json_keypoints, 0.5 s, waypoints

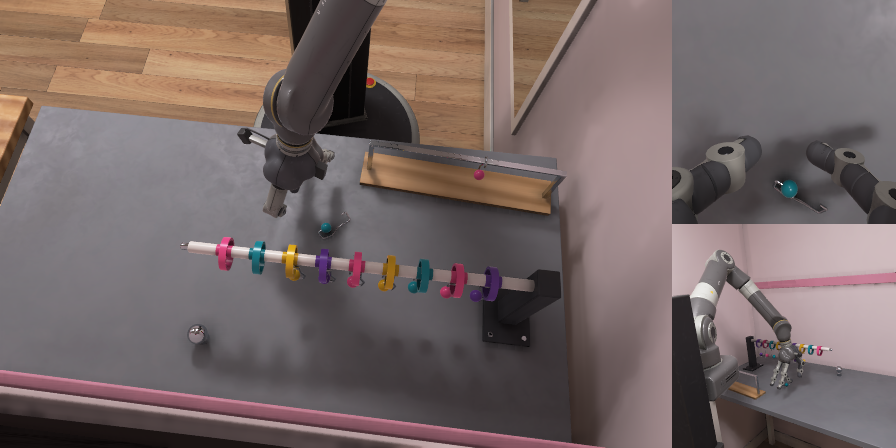R 519 -201 889, 6 -16 -99, -79 60 -15, 37, tips 0 -31 176, 30 121 160, 0 29 178, -30 124 157. Base. Camera 957 -191 1784, -37 7 -92, 20 98 0
{"arm": {"points": [511.5, -182.0, 1007.7, 541.0, -218.2, 893.6, 496.5, -184.2, 885.4], "thumb": [0.0, -30.9, 175.8], "index": [30.3, 120.9, 160.4], "middle": [0.0, 29.0, 178.0], "ring": [-30.3, 124.3, 157.2]}, "base": [0.0, 0.0, 0.000]}

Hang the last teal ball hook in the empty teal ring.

{"arm": {"points": [516.8, -158.7, 997.0, 541.6, -199.3, 883.1, 524.5, -144.9, 874.6], "thumb": [0.0, -31.7, 175.7], "index": [30.3, 125.5, 155.9], "middle": [0.0, 29.6, 178.0], "ring": [-30.3, 124.7, 156.8]}, "base": [-0.2, 0.0, 0.000]}
